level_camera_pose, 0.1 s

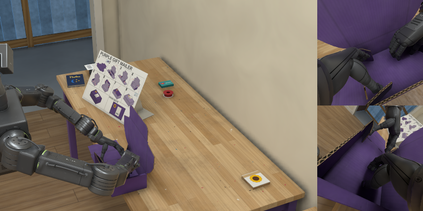R -148 1323 1637, 5 100 2, -29 -1 96, 39, tips 13 14 105, 18 64 106, 3 66 105, -10 66 102, -23 68 92. L -209 1292 1748, 17 91 -39, -92 0 -39, 81, tips 13 11 102, 17 -89 104, 3 -92 105, -11 -92 101, -24 -90 84. Base. Camera 2118, 0 50 87, 100 0 0
R463831659505600502471499596039t500500500i500500500m500500500r500500500l500500500 L448823687517591461408500461081t500500500i500500500m500500500r500500500l500500500 B500500500

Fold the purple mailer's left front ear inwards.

R463835659506600499471502596050t500498500i501519499m500501500l500499500 L449824688516591461408500461081t500502500i500500499m500501500r500499500
